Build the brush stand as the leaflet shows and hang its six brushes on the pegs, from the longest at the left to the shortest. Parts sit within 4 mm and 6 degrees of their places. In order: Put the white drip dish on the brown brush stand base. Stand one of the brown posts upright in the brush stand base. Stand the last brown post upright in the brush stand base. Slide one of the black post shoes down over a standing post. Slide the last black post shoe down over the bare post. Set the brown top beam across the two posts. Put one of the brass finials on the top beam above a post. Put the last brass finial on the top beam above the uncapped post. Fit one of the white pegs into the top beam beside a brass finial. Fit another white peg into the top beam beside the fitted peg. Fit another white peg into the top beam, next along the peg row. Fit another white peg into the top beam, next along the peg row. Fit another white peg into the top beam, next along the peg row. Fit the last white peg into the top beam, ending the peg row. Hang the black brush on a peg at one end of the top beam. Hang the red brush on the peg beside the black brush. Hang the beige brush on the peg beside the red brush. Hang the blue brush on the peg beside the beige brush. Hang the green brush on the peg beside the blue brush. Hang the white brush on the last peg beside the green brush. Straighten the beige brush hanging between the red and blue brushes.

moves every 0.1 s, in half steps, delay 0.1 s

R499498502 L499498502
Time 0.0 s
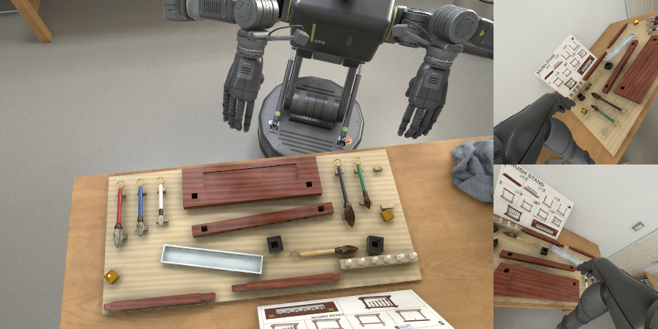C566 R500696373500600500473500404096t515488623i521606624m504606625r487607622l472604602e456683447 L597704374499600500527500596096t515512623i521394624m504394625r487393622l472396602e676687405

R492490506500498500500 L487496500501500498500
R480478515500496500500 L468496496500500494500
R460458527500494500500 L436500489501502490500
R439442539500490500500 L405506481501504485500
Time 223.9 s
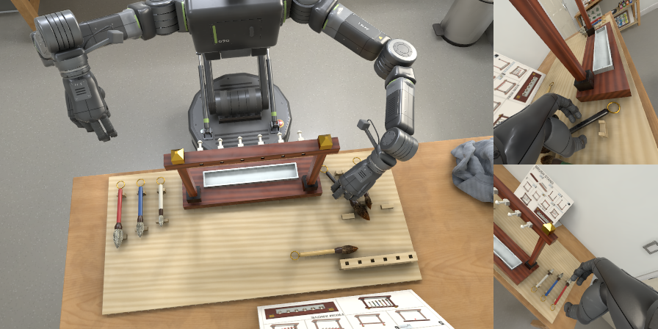C566 R417692361500600500527500404040t515519624i524575625m506574625r490540566l479539559e370697425 L569766347494600502580504559031t515476624i524430625m506430625r490460566l479461560e607727434

L505464491501500498500
L511462480503500497500
L516474470504500495500
L516490470
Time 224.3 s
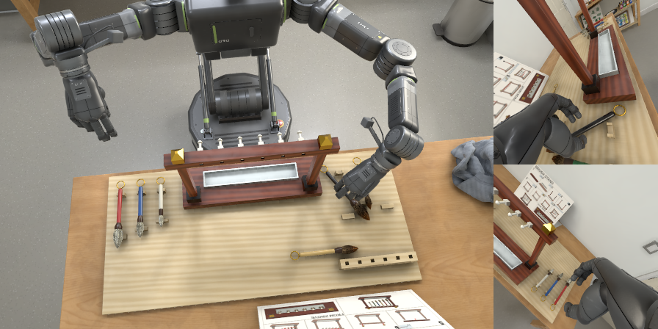C566 R417692361500600500527500404040t515519624i524575625m506574625r490540566l479539559e370697425 L570760345495600503580502559031t515476624i524430625m506430625r490460566l479461560e605725431

L511498480
L504498493501498498500
hold
hold
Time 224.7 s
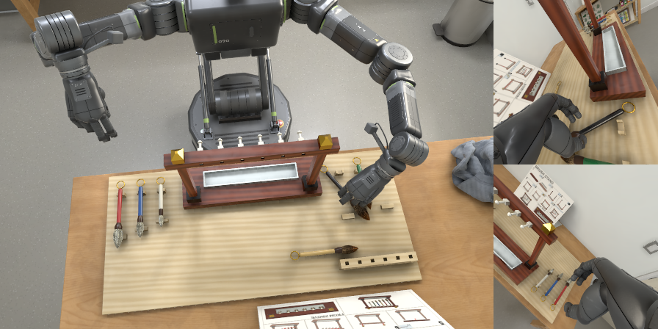C566 R417693361500600500527500404040t515519624i524575625m506574625r490540566l479539559e370697425 L572759341497600505580500560031t515476624i524430625m506430625r490460566l479461560e601723427

hold
L500502506490504492500t500498500i500501500m500501500
L499508510481508487500t500493499i499503499m500503499r500500499l500500499e525500527
L499520510483506488500t500497500i500503500m500502500r499500500l501500500
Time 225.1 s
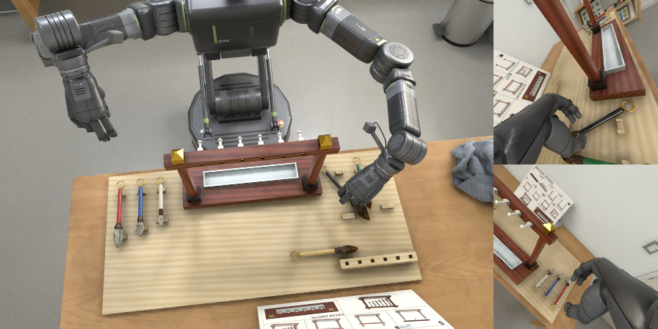C566 R417693361500600500527500404040t515519624i524575625m506574625r490540566l479539559e370697425 L572760342500600501581500559030t516476624i524431625m506431625r490460566l479461560e602723428

L498528506491502495500t500497500i500502500m500501500r500500499
L499534504t500494499i500503500m500503500r500500498l500500499
L499532502t500499500i500501500m500501500r501500500l500501500
L501518503t499502500r500500501l500500501
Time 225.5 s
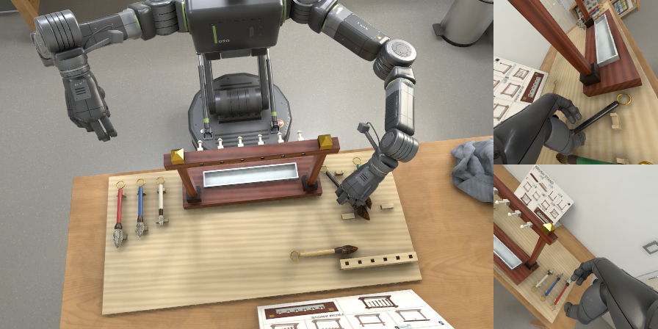C566 R417692361500600500527500404040t515519624i524575625m506574625r490540566l479539559e370698425 L572766342504600495582500557020t516470624i524434625m506434625r490460565l479461559e605725431

Ll500500501
hold
L499498502
hold
Lt500496500i498503500m499503500
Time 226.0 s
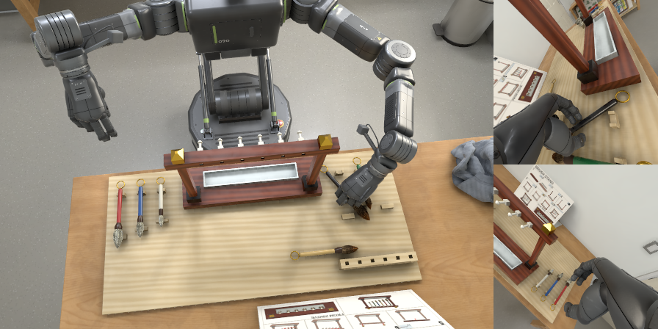C566 R417692361500600500527500404040t515519624i524575625m506574625r490540566l479539559e370698425 L572767342503600495582500557024t515473624i524434625m506434625r490460566l478461560e605726432

Lt501490499i498506499m499506498
hold
Lt501490498i499506498m499506498
Lt502490497i500506498m499505497
